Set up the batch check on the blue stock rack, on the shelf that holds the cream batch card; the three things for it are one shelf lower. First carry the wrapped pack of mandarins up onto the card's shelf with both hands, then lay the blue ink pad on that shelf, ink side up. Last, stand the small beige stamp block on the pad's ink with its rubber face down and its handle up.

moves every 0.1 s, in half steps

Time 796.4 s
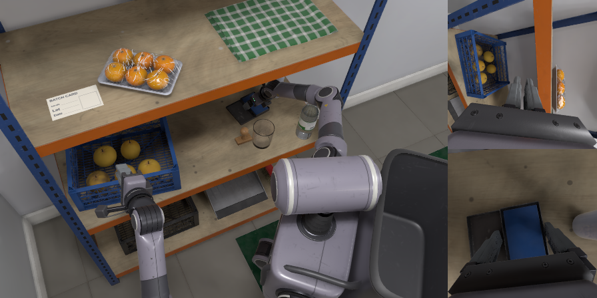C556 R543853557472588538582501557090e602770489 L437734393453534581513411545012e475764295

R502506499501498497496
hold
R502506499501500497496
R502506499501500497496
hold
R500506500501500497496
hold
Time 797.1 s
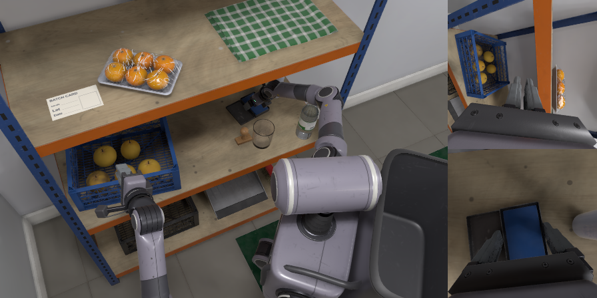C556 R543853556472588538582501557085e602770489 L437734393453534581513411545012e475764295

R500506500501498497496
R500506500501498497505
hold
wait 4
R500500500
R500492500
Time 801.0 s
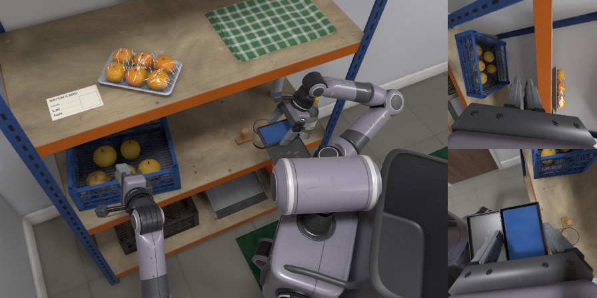C556 R552768450459589482463502593085e641748468 L437735393453534581513411545012e475764296

R496482486
hold
hold
hold
R501496502 L500496500
R500486500e499492503 L500488500e500486500
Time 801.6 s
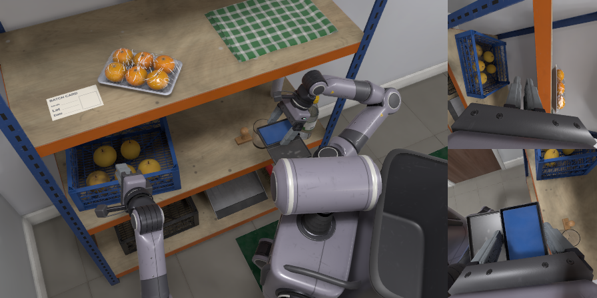C556 R552766449459589481462502593085e639748470 L437734393453534581513411545012e475764296

R500472500e499476503 L500472500e500472500
R500460500e498462501 L500458500e500460500
R500452500e496460505 L500452500e499456503
R500450500e496458505 L500452500e499454503
R500452500e498456501 L500452500e500454500
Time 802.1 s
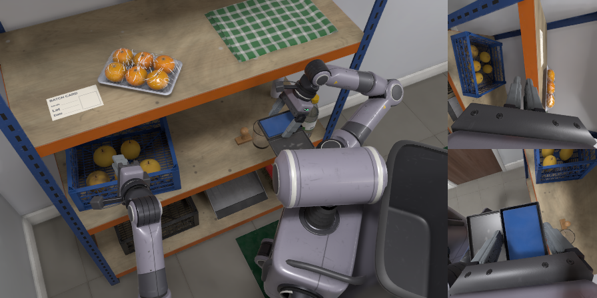C556 R552755449459589481462502593085e638739471 L437723393453534581513411545012e475754296

R500460500e502458499 L502458499e500458500
R500458500e500458500 L500458500e500458500
R500458500e500456500 L500458500e500458500
R500456500e502454499 L500456500e500456500
R500454500e502454499 L500454500e500454500
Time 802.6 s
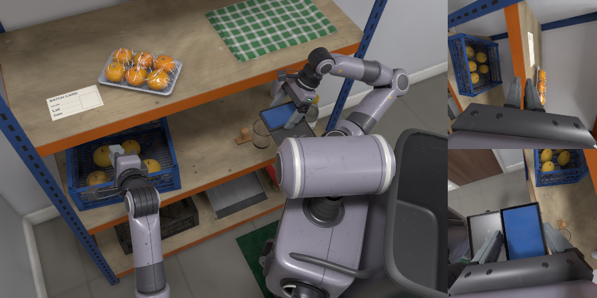C556 R552743449459589481462502592085e638728471 L437711393453534581513411545012e475742296

R500454500e500456500 L500454500e500454500
R500458500e500458500 L500458500e500458500
R499464498e503458498 L500464500e501462497
R499474498e506462494 L500474500e500470496
R500488500
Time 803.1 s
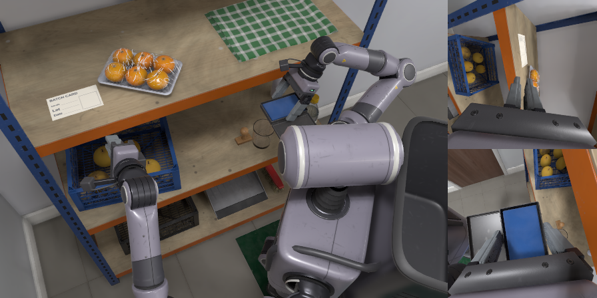C556 R552735449459589481462502592085e639716471 L437702393453534581513411545012e475732296

hold
hold
hold
hold
R493484497501500502500
R484468496
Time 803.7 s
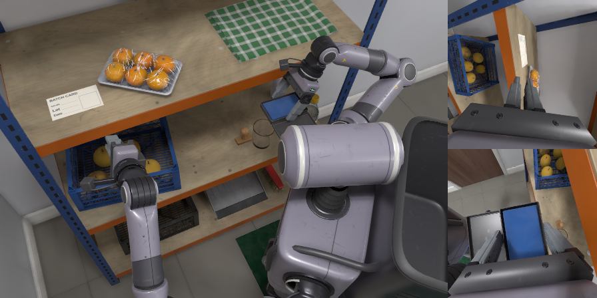C556 R552733449459589481462502593085e638716471 L437702393453534581513411545012e475732296

R472450496501498502500
R461440498500498504500
R459440501500498504500
R462448507
R463450508500500504500e489432486
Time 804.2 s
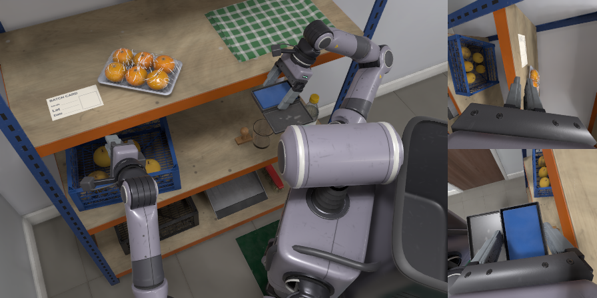C556 R544721449457588481461501592085e623711481 L437702393453534581513411545012e475732296

R455446515500498504500
R441440531
R428444548
R422452561500498500500
R421464571
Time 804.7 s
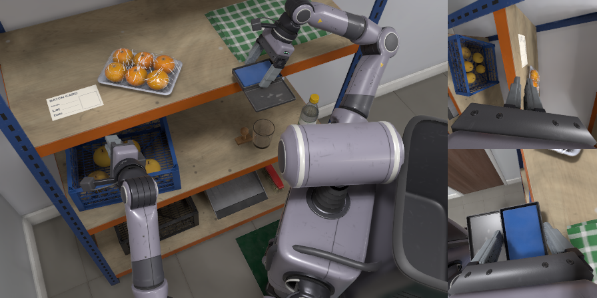C556 R528706458456588480459500591085e615690474 L437702393453534581513411545012e475731295

R421476578
R423488581502500499500
R424496583
R424504583502500499500
R424514583
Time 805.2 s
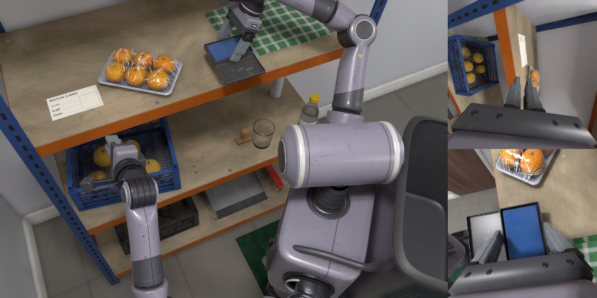C556 R509702476458588480458501591085e595680473 L437702393453534581513411545012e475731295

R427520577
R435524567501500502500
R448522552
R463516536
R477508521
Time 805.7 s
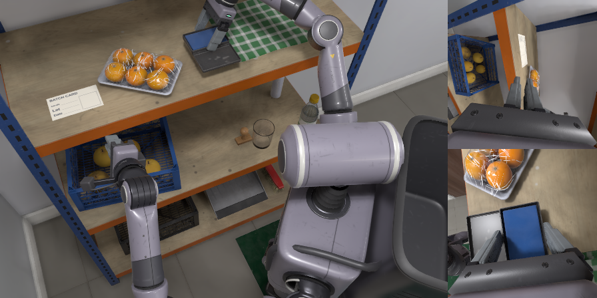C556 R491707494457588480458501591085e574682473 L437702393453534581513411545012e475731295

R492504510
hold
hold
hold
R499506498
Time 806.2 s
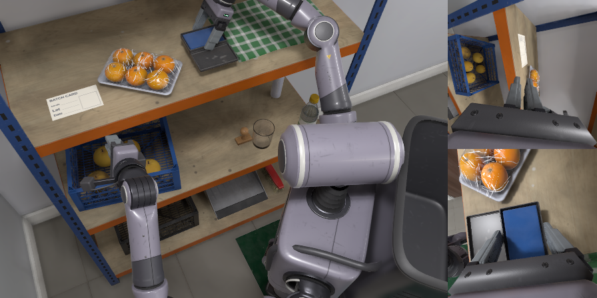C556 R490707495457588480458500591085e573683473 L437702393453534581513411545012e475731295

R498514497
R496526498500498500500
R495532499
R495532499
R496528498
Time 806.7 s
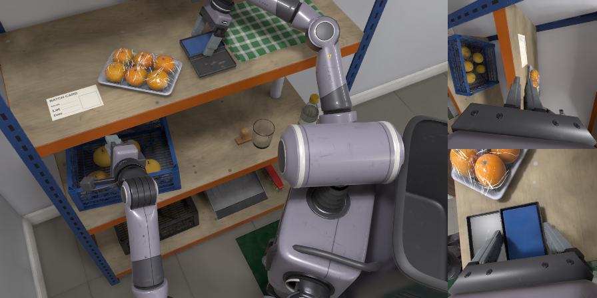C556 R489714494457588480457500590085e574684474 L437702393453534581513411545012e475731295

R499522498
R502518499
R501512502
R501514502
R499516503
hold
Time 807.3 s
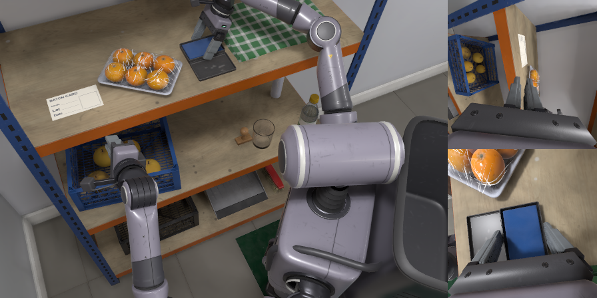C556 R489716494457588479457500590085e575685475 L437702393453534581513411545012e475731295

hold
R499514503500500500510
R499510503
R499506503
R499500503
R498496501
R498492501
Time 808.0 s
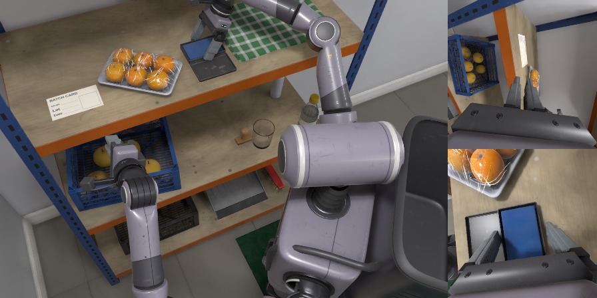C556 R489716494458588479457501590094e575685475 L437702393453534581513411545012e475731295

R500488500
R500486500
R500478500
R503468501
R508454498502500499500
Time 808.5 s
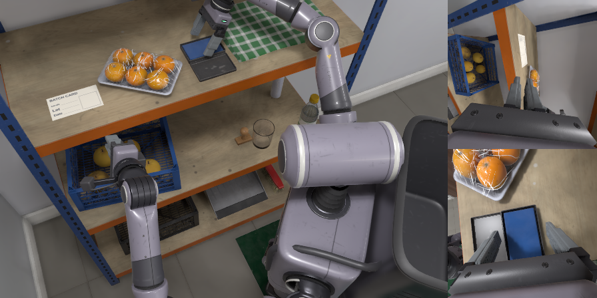C556 R489711494457588479457500590094e573684474 L437702393453534581513411545012e475731295

R514446492
R526450477503502498500
R538460463504502500496
R554478446506504499500
R563492434508504498496e591488499
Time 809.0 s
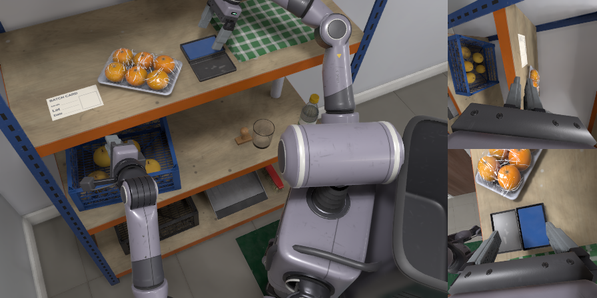C556 R497700487458589483459498591090e582678471 L437702393453534581513411545012e475731295

R570504423509504495496e592496498
R572510422509504495500
R573516423507504496496
R574522425507504496500
R572528426507504496496
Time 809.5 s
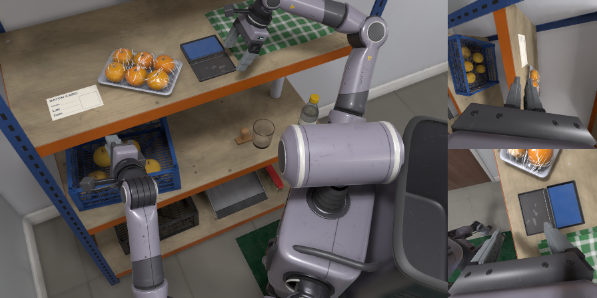C556 R514703469459591491462492592086e605679470 L437702393453534581513411545012e475731295

R572534429505502497500
R571542432503502498496
R569548435502502496500
R561548442502502496496
R551544453
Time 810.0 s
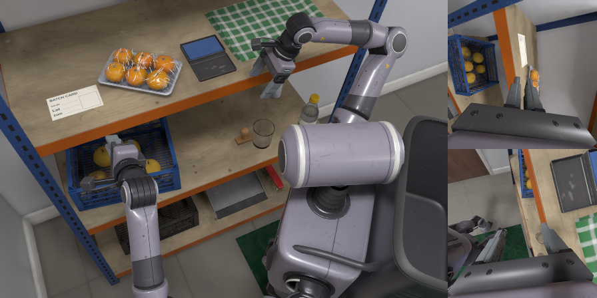C556 R534714451461592498465487593074e621687470 L437702393453534581513411545012e475731295

R536532467501500497496
R524522478
R512512488499500498496
hold
R500500500500500500496
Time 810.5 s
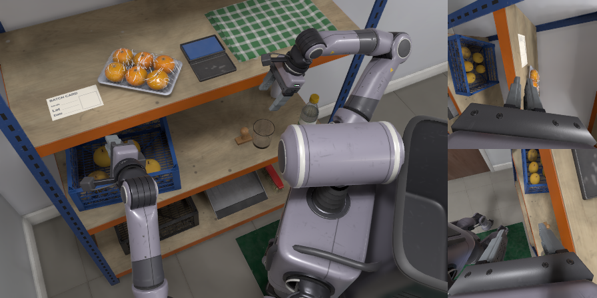C556 R539720445462592498466488593066e625691470 L437702393453534581513411545012e475731295

hold
hold
R500506500e499506498 L500506500e500508500
R500518500e500518500 L500518500e500520500
R500532500e498532501 L500534500e500534500
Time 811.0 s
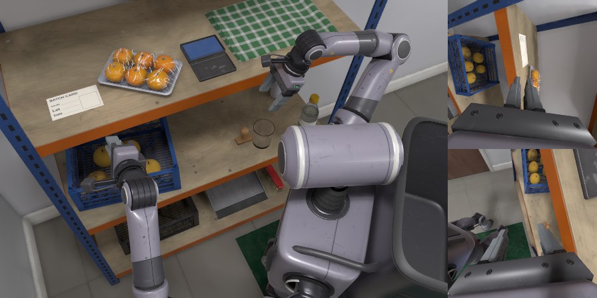C556 R539721445461592498465487593062e625693470 L437704393453534581513411545012e475733295

R500544500500500500497e498540501 L500544500e500544500
R501554502e499548503 L500554500e501550497
R501550502e499546503 L500548500e501546497
R500540500e498540501 L500540500e500540500
R500538500e499536498 L500538500e500538500
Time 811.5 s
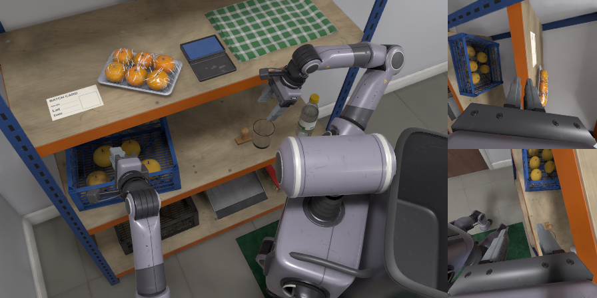C556 R539733446461592498465487593059e625704471 L437716393453534581513411545012e475745295

R500538500e499536498 L500538500e500538500
R500536500e499536498 L500538500e500536500
R500538500e497538499 L501538502e500538500
R500540500e498540501 L500540500e500540500
R500538500e499538498 L500538500e500538500
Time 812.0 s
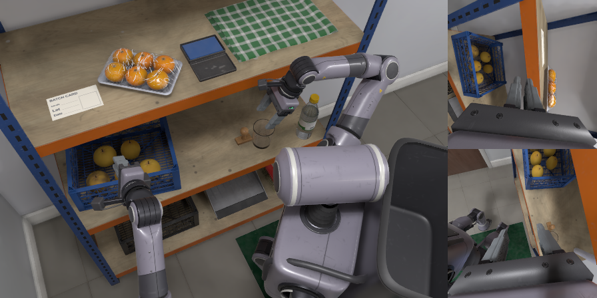C556 R539744446461592498465487593059e625714471 L437726393453534581513411545012e475755295

R500540500e499540498 L500540500e500540500
R500540500e499540498 L500540500e501540502
R500540500e498540501 L500540500e501542502
R500538500e500538500 L500536500e500538500
R500534500e499536498 L500534500e500534500
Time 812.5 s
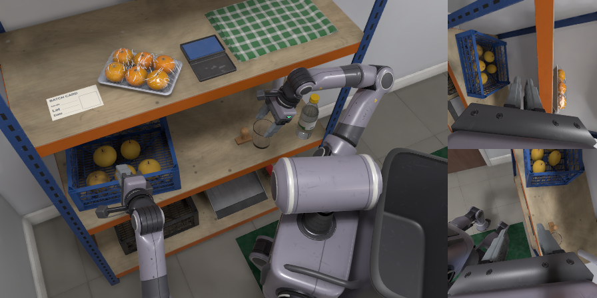C556 R539754446461592498465487593059e625724471 L437736393453534581513411545012e475765295

R500524500e499530494 L500524500e499528503
L500510500
R500502500
hold
hold
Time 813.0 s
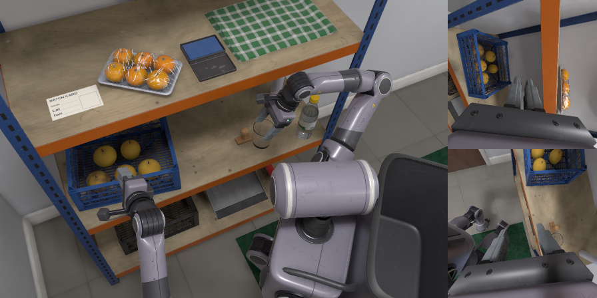C556 R539757446461592498465487593059e625728470 L437739393453534581513411545012e475769296

hold
R500512504499500498500 L500502500
R500528512501502497500
R498550520501504497500
R498568527500506496500
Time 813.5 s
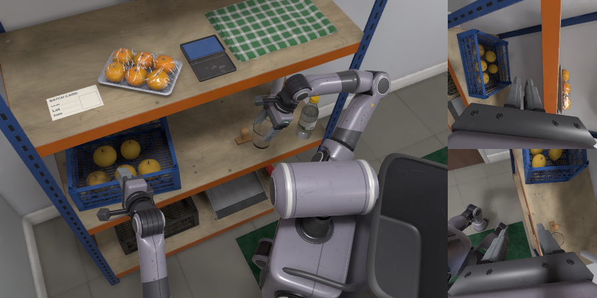C556 R539762448463593499467488593059e624731472 L437739393453534581513411545012e475769296

R496588535499508494500
R491598540500508493500
R489602544503510493500
R488602549503512493500
R489598556501514495500
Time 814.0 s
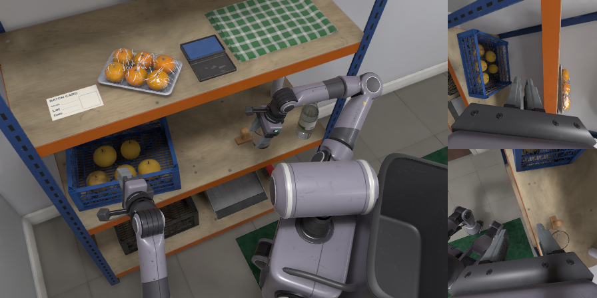C556 R536787458468595502474489596059e622741478 L437739393453534581513411545012e475769296

R490594562501514497500
R493588570499516498500
R494578576499516498500
R496570586496516498500
R498560594495518499500
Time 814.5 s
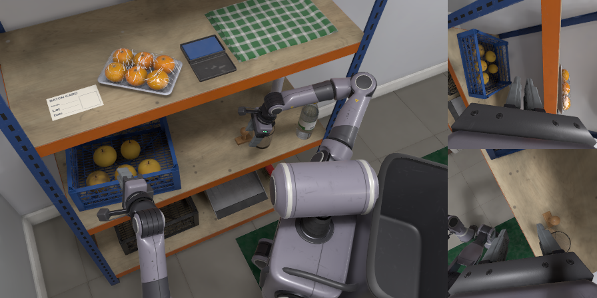C556 R534809477471596504486492599059e620743480 L437739393453534581513411545012e475769296

R500552600495518499500
R502546601493518497500
R503538591493516497500
R505530579495514499500
R504520558496512498500
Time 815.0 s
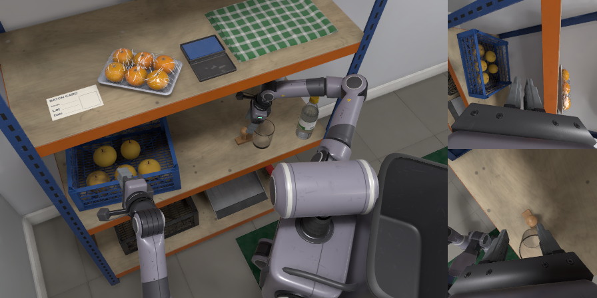C556 R534820500473596501501499600059e617750484 L437740393453534581513411545012e475769296

R504514537497508499500
R501506518
hold
hold
R497508499
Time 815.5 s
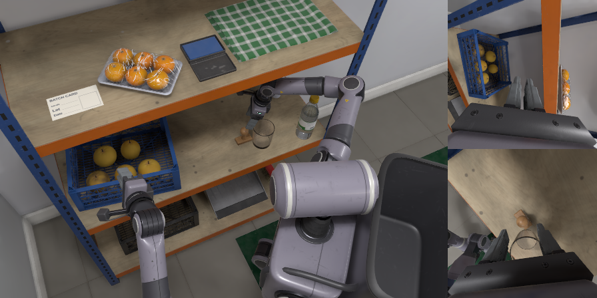C556 R535822505474596501504500600059e616752485 L437740393453534581513411545012e475769296

R496520500
R493538500
R492548498
R489552497
R490550499
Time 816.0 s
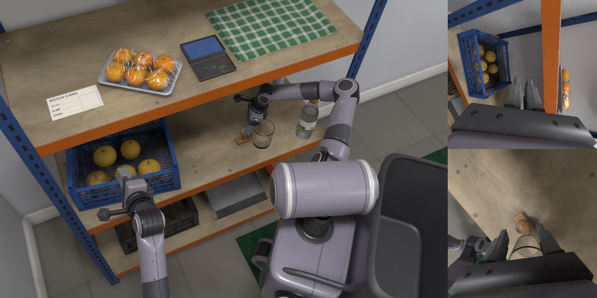C556 R532833505474597501504500600059e613757486 L437740393453534581513411545012e475769296

R491544501
R491536501
R493530500
R493526500
R495520499
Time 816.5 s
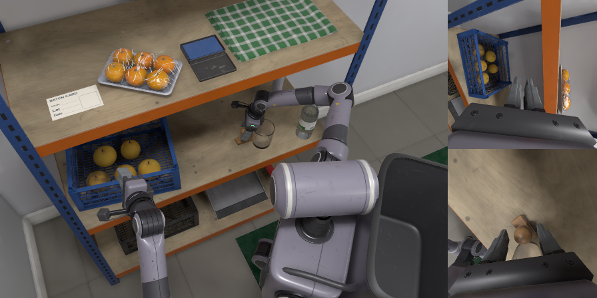C556 R530841505474597501504500600059e610763488 L437740393453534581513411545012e475769296

R496514500
hold
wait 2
R500500500500500500496
hold
R500500500500500500496
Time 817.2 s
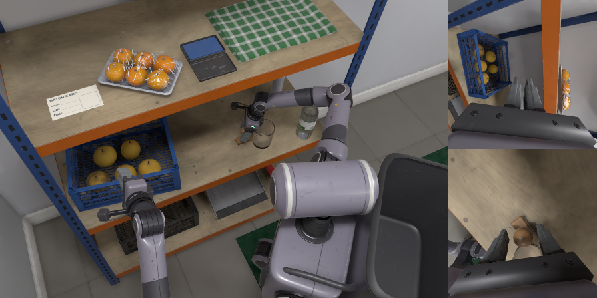C556 R530843505474596501504500600059e610765488 L437740393453534581513411545012e475769296

hold
R500500500500500500496
hold
R500500500500500500496
hold
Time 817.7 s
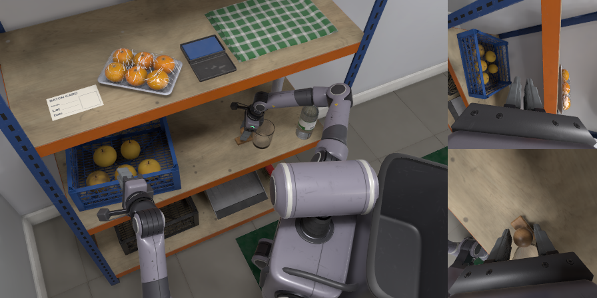C556 R530843505474596501504500600047e610765488 L437740393453534581513411545012e475769296

R500500500500500500496
hold
R500500500500500500496
hold
R500500500500500500496
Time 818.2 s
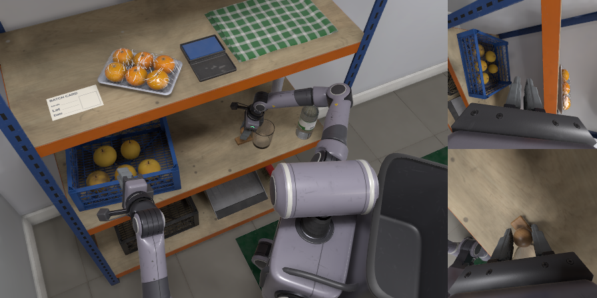C556 R530843505474596501504500600039e610765488 L437740393453534581513411545012e475769296

hold
R500500500500500500496
hold
R498498501
R498494501
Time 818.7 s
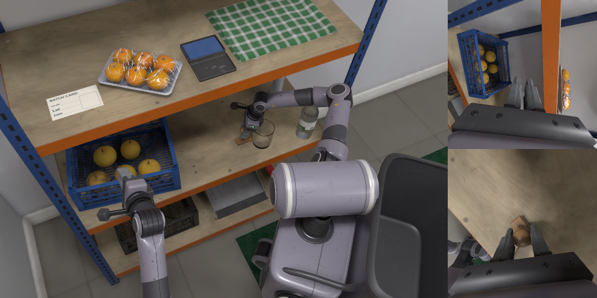C556 R529843505474597501504500600034e610765488 L437740393453534581513411545012e475769296

R494486501500500500496
R490476499
R487470498500500500505
R485464498
R487466498
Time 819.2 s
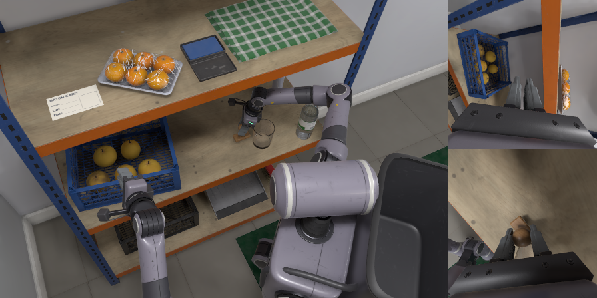C556 R527835505474596501504500600034e610765488 L437740393453534581513411545012e475769296

R490474499
R495486499
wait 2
R500500500
hold
R497496495
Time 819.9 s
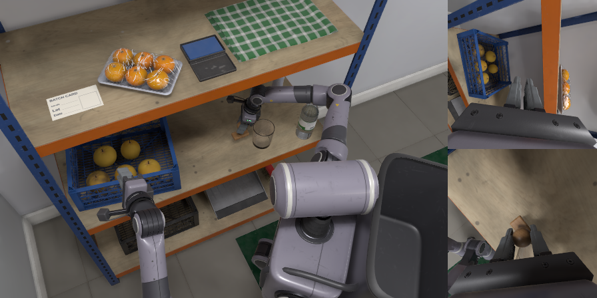C556 R526833505474596501504500600034e609765488 L437740393453534581513411545012e475769296

R492492484498498501500
R485486467498496501500
R478480448499494503500
R475470431498494504500
R477460418498492504500
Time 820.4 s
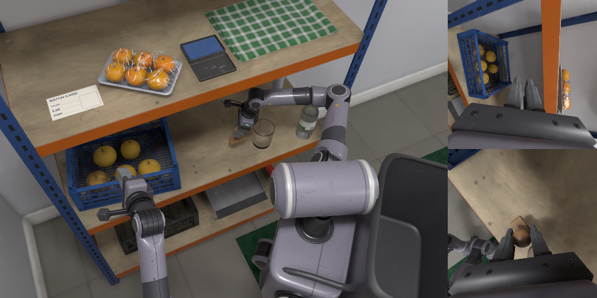C556 R522828495472596499501501600034e608766488 L437740393453534581513411545012e475769296

R489452411498490504500
R503448412499488503500
R520444416498488501500
R533440422500488500500
R544434429500488500500
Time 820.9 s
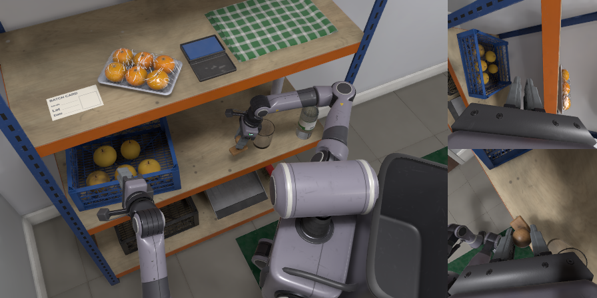C556 R524815473470595496491501600034e611761487 L437740393453534581513411545012e475769296

R551430437501490497500
R553426445501490497500
R555422451498490497500
R556418457498492497500
R555416460498494497500
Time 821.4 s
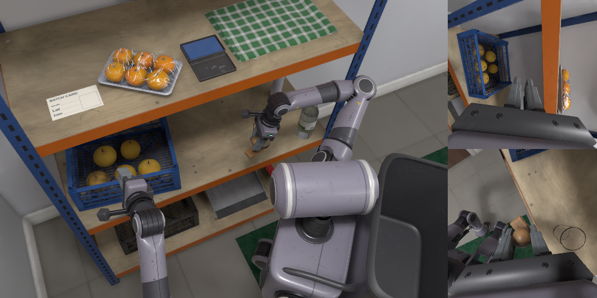C556 R538795459473596495483500598034e623747480 L437740393453534581513411545012e475769296

R553414461496494498500
R553412464496494498500
R548416467497494499500
R543424470497494499500
R532440476
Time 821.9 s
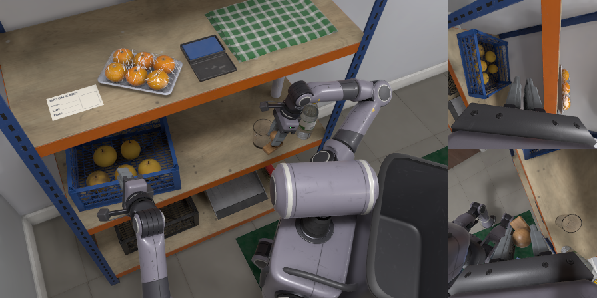C556 R551775450474596492478502598034e631743474 L437740393453534581513411545012e475769296

R523458484497496499500
R513476490497498499500
hold
hold
R500500500
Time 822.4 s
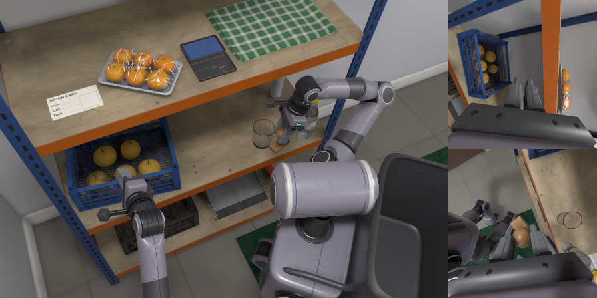C556 R555769447475596491477503597034e632742472 L437740393453534581513411545012e475769296

hold
R500496500 L500498500
R500488500e498494504 L500490500e500490500
R500478500e498482504 L500478500e500478500
R500466500e499466503 L500466500e500466500
R500456500e500456500 L500456500e500456500
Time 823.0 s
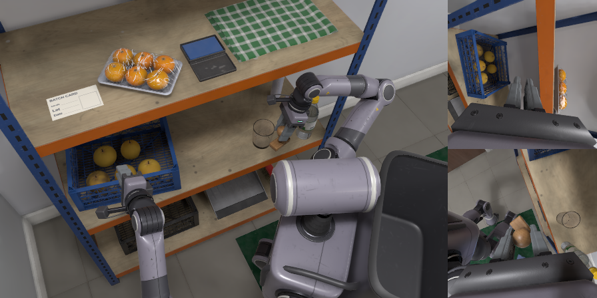C556 R555764447475596490477503597034e632739473 L437735393453534581513411545012e475765296

R500448500e499450498 L500448500e499450503
R500446500e497452499 L500446500e499450503
R500450500e497456499 L500450500e499454503
R500460500e500460500 L500458500e500460500
R500462500e500460500 L500460500e499460498
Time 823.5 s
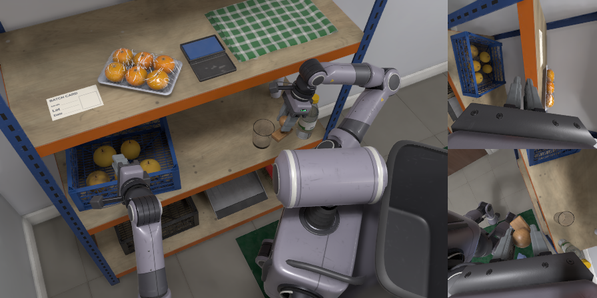C556 R555751447475596491477503597034e632727473 L437722393453534581513411545012e475752296

R500460500e500460500 L500462500e501460497
R500462500e500460500 L500462500e499462498
R500460500e500458500 L500460500e500460500
R500456500e500456500 L500456500e500456500
R500456500e500456500 L502456499e500456500
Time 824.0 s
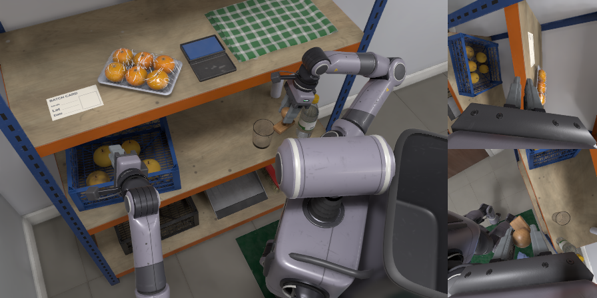C556 R555741447475596491476503597034e632716473 L437712393453534581513411545012e475741296

R500454500e500454500 L500454500e500454500
R500452500e500454500 L500454500e500454500
R500456500e500456500 L500456500e500456500
R500458500e500458500 L500458500e500458500
R500458500e500458500 L500458500e500458500
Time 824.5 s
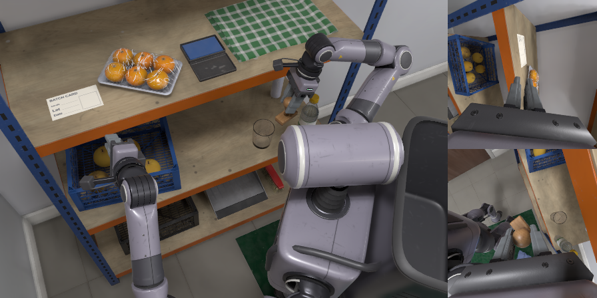C556 R555729447475596491476503597034e632704473 L437700393453534581513411545012e475730296

R500458500e500458500 L500460500e500458500
R500464500e500460500 L500464500e501462497
R500474500e503466501 L500474500e500470496
R500488500 L500488500
R500496500
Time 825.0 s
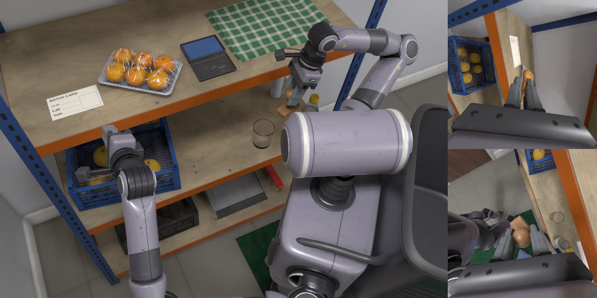C556 R555721447475596490477503597034e632695473 L437692393453534581513411545012e475721296

hold
hold
R500498500
hold
R497492499 L500498500
